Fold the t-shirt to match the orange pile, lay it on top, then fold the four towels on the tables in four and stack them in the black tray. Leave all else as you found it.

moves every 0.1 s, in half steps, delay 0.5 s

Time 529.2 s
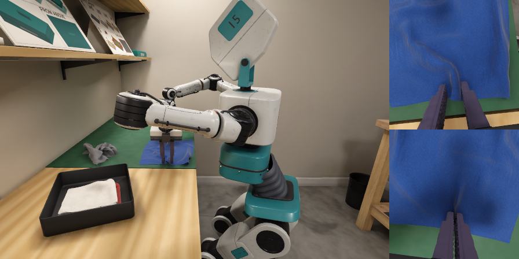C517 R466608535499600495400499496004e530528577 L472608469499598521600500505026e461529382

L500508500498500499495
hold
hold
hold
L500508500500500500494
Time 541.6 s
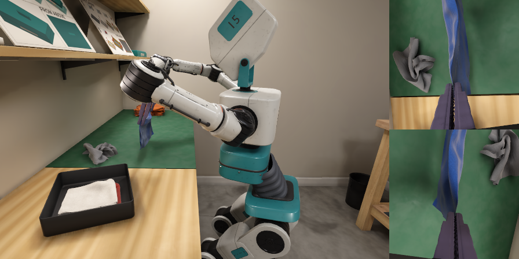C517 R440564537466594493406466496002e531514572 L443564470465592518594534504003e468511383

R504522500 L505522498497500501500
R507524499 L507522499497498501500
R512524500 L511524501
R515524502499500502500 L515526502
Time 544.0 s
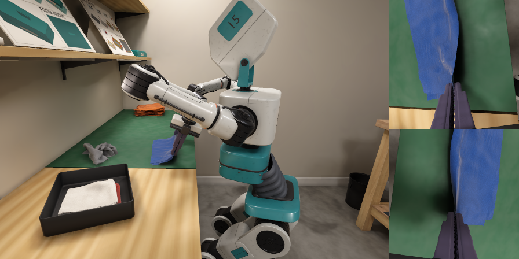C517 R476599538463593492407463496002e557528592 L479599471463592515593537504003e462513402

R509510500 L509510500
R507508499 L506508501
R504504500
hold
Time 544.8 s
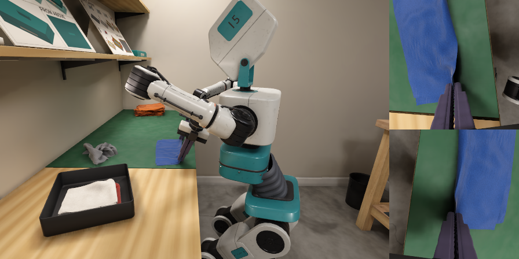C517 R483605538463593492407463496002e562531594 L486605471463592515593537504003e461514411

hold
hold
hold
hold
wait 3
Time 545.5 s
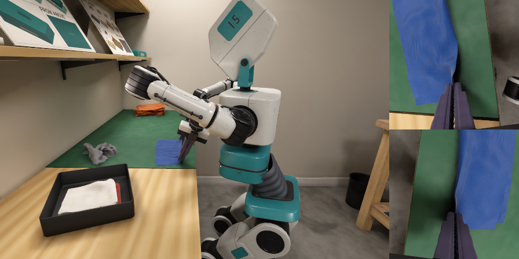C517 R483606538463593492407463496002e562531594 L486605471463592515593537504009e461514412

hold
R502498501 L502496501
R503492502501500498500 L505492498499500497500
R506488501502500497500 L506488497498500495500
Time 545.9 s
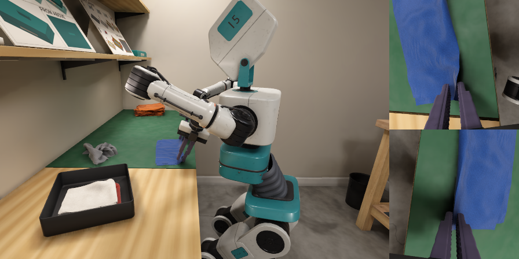C517 R483606538463593492407463496014e562531594 L486605471463592515593537504014e461514412

R507486499501500494500 L506486497498500495500
R506484501501500494500 L506486497497498494500
R503484502501500494500 L505486498498498492500
R502486501501500494500 L503486499498498492500
R502486501501500494500 L501486498497500489500
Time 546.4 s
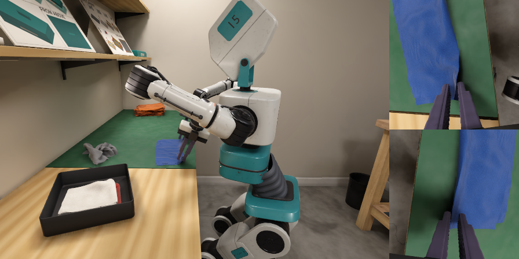C517 R483605538464593492407463496014e562531594 L486604471463592515593536504014e461514411

R496488500502500492500 L497486501497500489500
R488488498502500488500 L492490502496498486500
R477488496502500485500 L484492505496498486500
R468490496502500485500 L479492504496500486500
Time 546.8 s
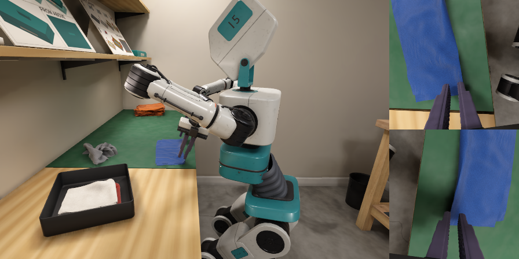C517 R484602538468594493405468496014e561529593 L488601470469594513595531504014e462513408

R464494494501500487500 L479494504496500486500
R463496493502500488500 L479498504496500486500
R463500496502500488500e449488472 L480502503495498488500
R465506497501500489500e454492472 L481508501497498489500
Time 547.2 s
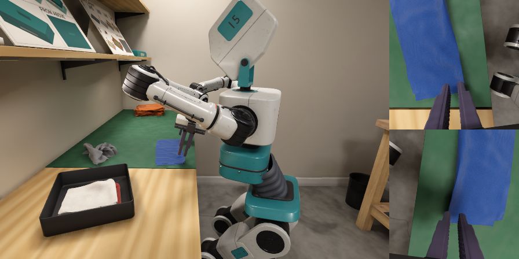C517 R483599538474596494404474495014e557526591 L487598470477597510597523504014e461514403

R467510498501500489500 L483510502498500492500
R470514497501500489500 L485512503498500492500
R470514497502502492500 L485516503497500494500
R470516497501500494500 L486516501497500494500
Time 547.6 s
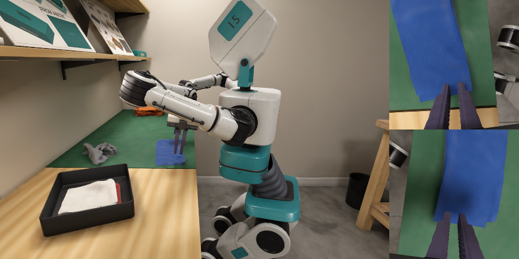C517 R476597537485599495401485495014e545524586 L483597471487599508599513504014e460518399

R474516497501500494500 L488516500498500495500
R479516497501500494500 L490514501498500495500
R486510497 L492510502
R494504499
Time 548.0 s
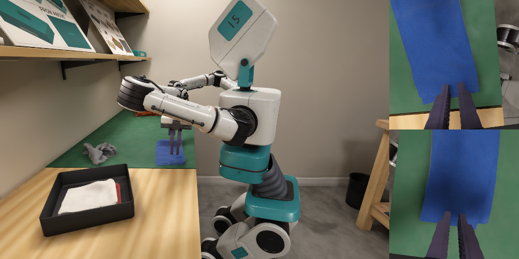C517 R469599536494600496400494495014e535523580 L479599472495600505600505504014e459521398

hold
hold
R498506499 L502504501
R497512501 L504510500
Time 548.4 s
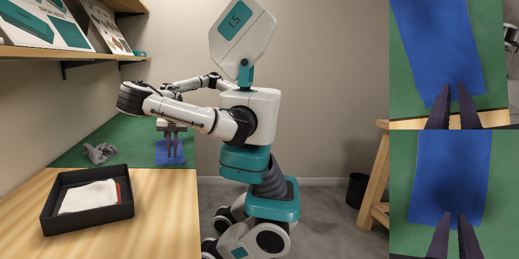C517 R464602536499600497400499495014e528525575 L476602472499600503600501504014e458524398

R498516499 L507516499e500500504
R497516498 L509516500
R497514498 L506514501
R498512499 L504512500501498498500
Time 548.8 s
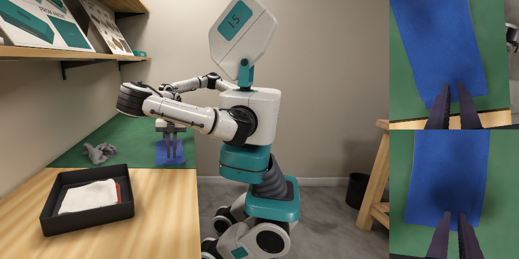C517 R462603536500600497400500495014e527526574 L476603472500600503600500504014e458525398

R498508499 L502508501
L500502500500500500500
L500500500
hold
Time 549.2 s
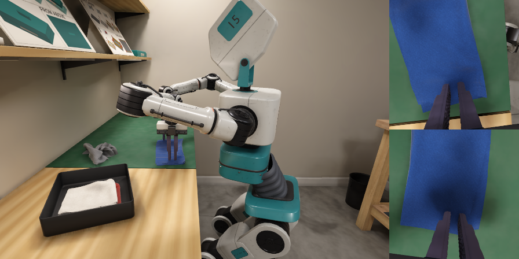C517 R462606535500600497400500495014e526527574 L477605472500600503600500504014e458525399

hold
L500502500
L500504500
L500504500
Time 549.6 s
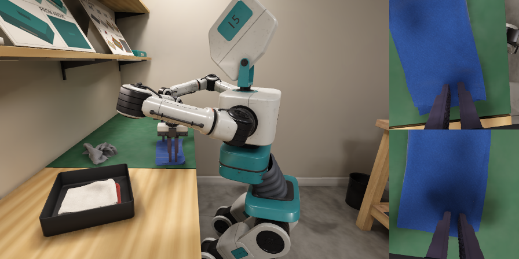C517 R461608535500600497400500495014e526528574 L478607472500600503600500505014e457526399

L500504500
R499502497 L503504499500498500500
R496502495498496499500 L506504497500496500500
R494502494498494499500 L509504496500494500500
R494502494500494500500 L509504496500494500500
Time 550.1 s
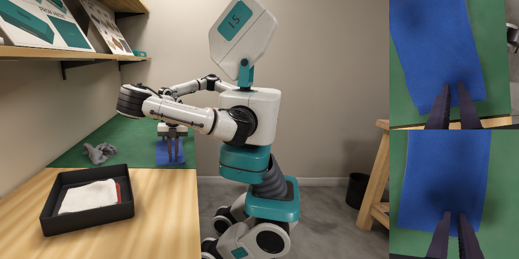C517 R461608535500600497400500495014e526528574 L478608472500600503600500505014e457526399

R493502492 L509506496500494500500
R493502492500496500500 L509504496501494498500
R495502493500494500500 L511504497499494497500
R495502493500494500500 L509504496
R494500494500494500500 L509504496500496500500
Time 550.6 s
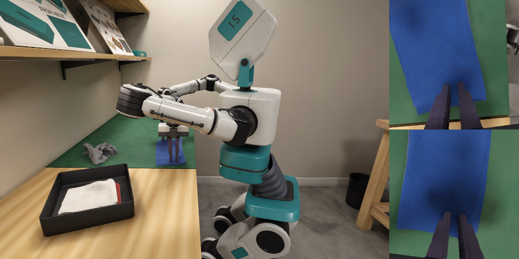C517 R461608534500600497400500493014e525529573 L478608472499600503600500507014e457526399

R494500494500494500500 L509504496500494500500
R496502495
hold
L504504497
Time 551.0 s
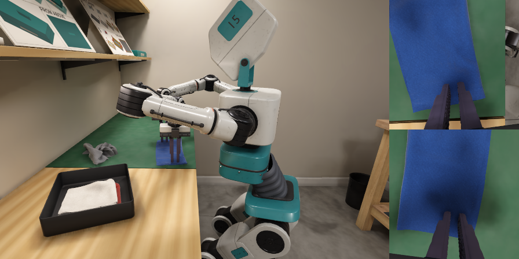C517 R460608533500600497401500490014e523529572 L480608472499600504599500511014e458526399

hold
hold
hold
R500498500 L501502498
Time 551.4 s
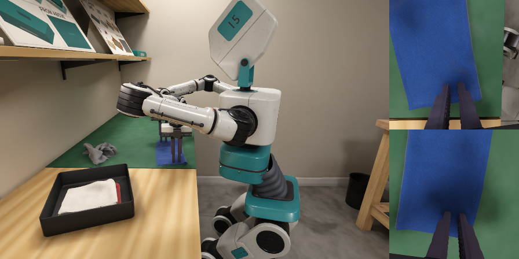C517 R459608532501600498401500485014e522529571 L481608471499600503599501515014e458525399

R500494500 L501498498
R498490499 L501492498
R498488499 L500490500
R500488500 L500488500
R502488501 L500488500
R500488500 L500488500
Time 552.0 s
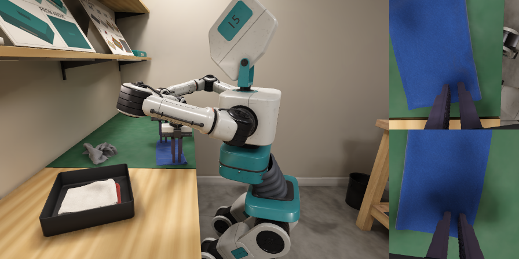C517 R459608532501600497401500485014e522529571 L481608471499600503599500515014e458525399

R500488500500500500503 L500488500500500500503
R500488500498502499500 L499488502500502500500
R503490499497506501504 L497490501503504499504
R509490500497508501500 L490490501504508500500
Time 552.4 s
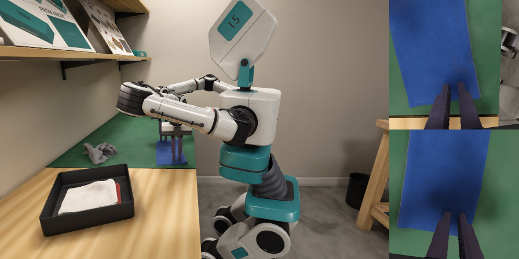C517 R458605532500600497401500485014e523528571 L482606471499600503599500515014e458524399

R517488498496510500500 L483488502504512500503
R523488497496512500500 L475488504504512500500
R530490496496514500504 L470490504505512498500
R534490496494514499500 L465492506505514498500
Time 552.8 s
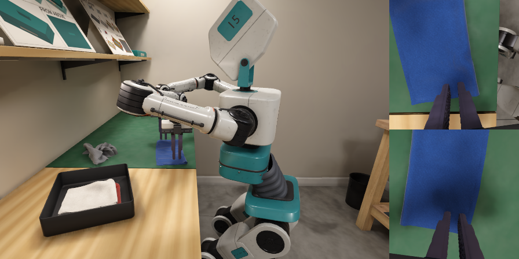C517 R458603532501600497401500486014e523527571 L482603471499600503599500514014e458523398

R535492494494514499500 L462492506506514501504
R535494494494514499500 L464494507506514501500
R533496494496516500504 L466496508507516499500
R532498493495524502500 L468498512505524498500
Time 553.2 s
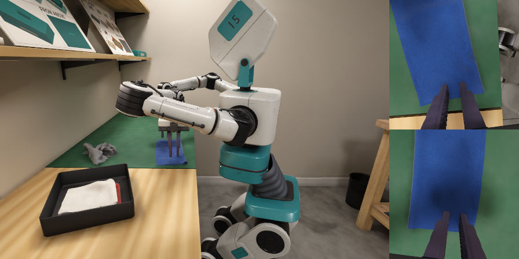C517 R461600531500600494400500492018e526526573 L479601471500600506600500508020e459524395

R529500489493532501500 L470500513505530498505
R529500484493534501500e527486513 L471502518508534498500
R528500479495536502504e524488511 L469500522508536498500
R528500474495538502500e522492510 L470500525506538497500
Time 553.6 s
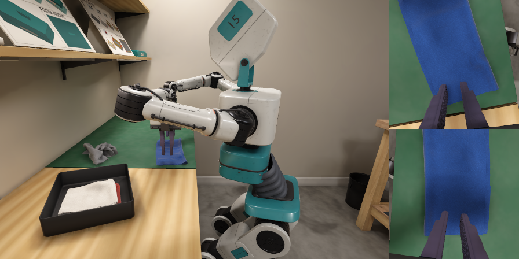C517 R469598530499599490400500504022e532525578 L470599473501599511600499496024e459526391

R526500471494536503503e518492508 L474502529506538497504
R524500470494536503500e516490504 L476500530508538498500
R521500471495536502500e511488501 L479500529508536498500
R516500472493536501500 L483500530506536497500
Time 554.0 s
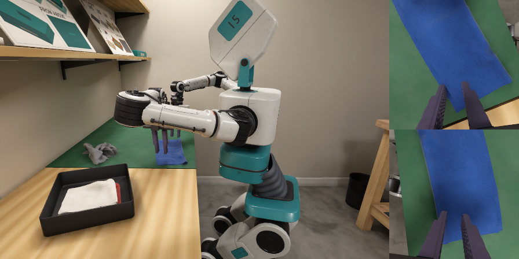C517 R476598528495599486403499526026e539523582 L464599476506599516597498475029e458530390

R510500474493536501503 L489500528506536497504
R504500477495534502500 L495502525505534498500
R501500478496532503500 L499502522505530498500
R500502479498530503500 L500502521504528497500
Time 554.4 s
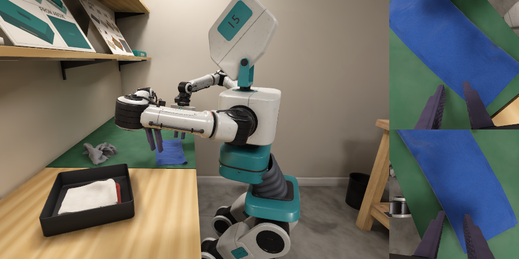C517 R482598521488598484414498552033e543521584 L458599482513597518586498448033e456533395

R499504481499528502500 L501502519501528498500e500502530
R498504483499526502500 L502504517501526498500e499500534
R500504484499526502503 L500504516501526498503e500502532
R500506484500524500500 L500506516501524498500
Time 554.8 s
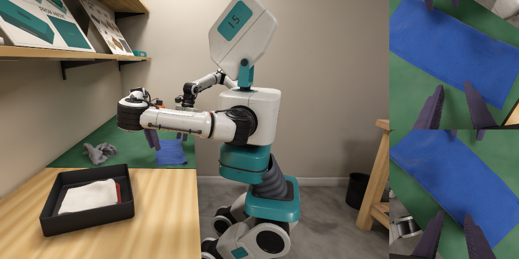C517 R484598516483597484431500573036e543519583 L455599488521596518569498427037e455537402

R497506485500524500504 L502506517501524498500
R497506485497524501500 L502506517503522499500
R499506486499522502500 L501506514501522498504
R501506487499520502500e487484482 L500506512501520498500
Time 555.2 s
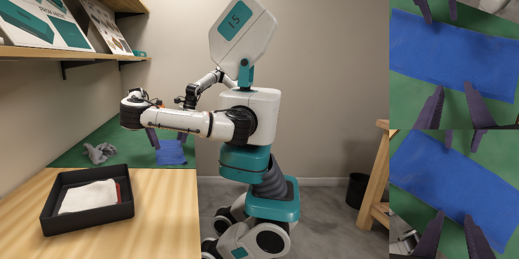C517 R484599512478597487448500586036e540516580 L455599492526595515552499415037e455538409

R500506488499518502500 L502508513501518498500
R499506490499516502500 L502506513501516498500
R499504490500516500500 L500506512501516498500
R499504490500514500500 L500504509501514498500
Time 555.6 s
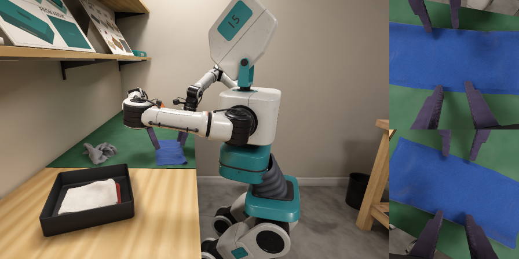C517 R483600508475596491465500594040e537514576 L456601496530595510535499406040e455539416

R499504490499512502500 L501504507502512501500
hold
R501500498500502500500 L502502501500502500500
L500500500
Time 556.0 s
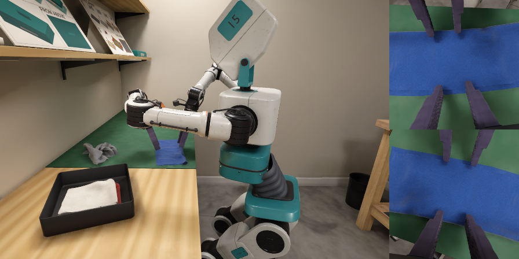C517 R483601505473596494479500598040e534511573 L456602498533594506522499402041e456541422

hold
L500500500
R500506500 L500504500
R499512502 L500510500
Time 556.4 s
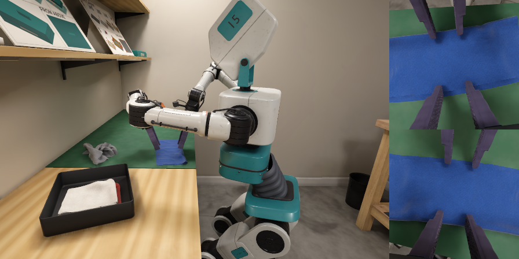C517 R483602504472596496488501599040e531510570 L456603500533594504513500401041e456541425

R500516500 L499514502
R500516500 L501514503
R502516501501500498500 L502514501501502503500
R502514501 L500512500
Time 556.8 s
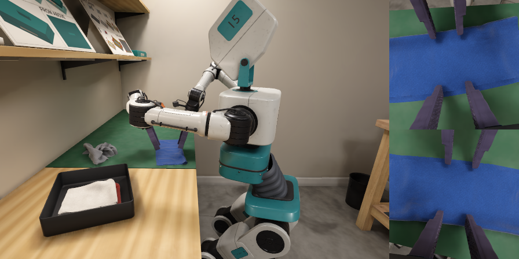C517 R483602504472596496488500599040e531510570 L456603500534594504513500401041e456541426

R500508500 L500506500
hold
hold
L500500500
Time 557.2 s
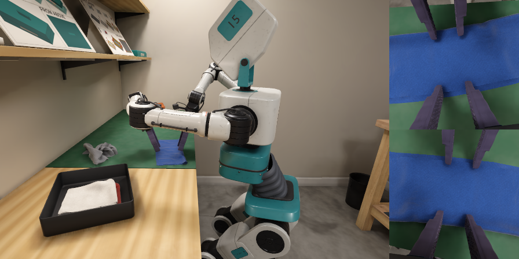C517 R483605504473596496488500599040e530512570 L456606500534594504513500401041e456543426

hold
R500502500 L500502500
R497504501 L502506501
R497506501 L503508499
R498506499 L504508500
hold
R498506499500500500495 L503508499499500497494
